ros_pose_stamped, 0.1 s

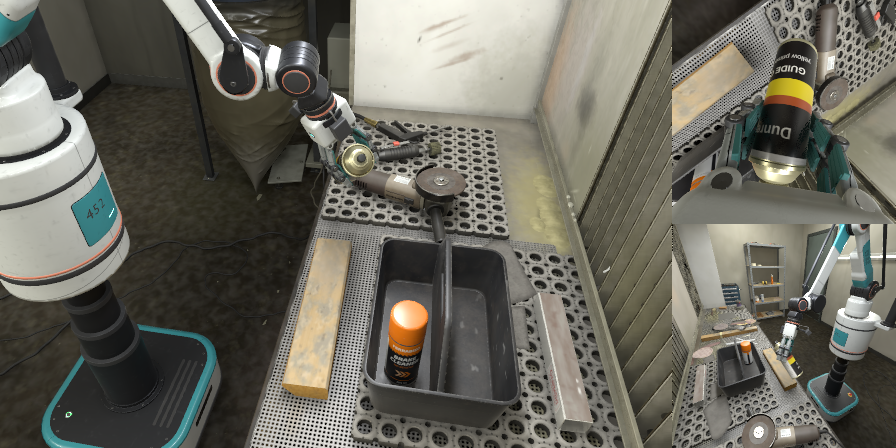R 687 123 275, 38 23 -90, 62 66 43, 66. Camera 793 -729 866, -13 74 -66, 99 17 0
pose: {position: {x: 0.6865, y: 0.1229, z: 0.2753}, orientation: {x: 0.371, y: 0.900, z: 0.183, w: 0.134}}
gripper: {position: 0.0656}

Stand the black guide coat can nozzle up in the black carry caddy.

pose: {position: {x: 0.7047, y: 0.1015, z: 0.2837}, orientation: {x: 0.315, y: 0.915, z: 0.167, w: 0.189}}
gripper: {position: 0.0562}
